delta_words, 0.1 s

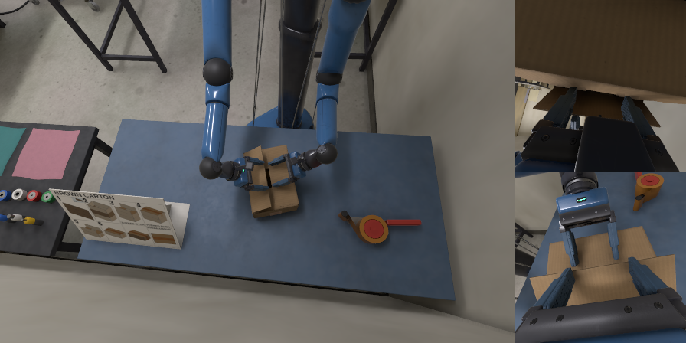R -36 904 314, 72 69 11, 15 0 -99, 94. L 11 945 334, -82 55 -13, 15 0 -99, 81. Base. Camera 1067, -6 94 34, 100 6 0

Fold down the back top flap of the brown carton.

R right 4 down 6 near 1 tipright 1 open 1 L down 5 tipright 1 B500500500
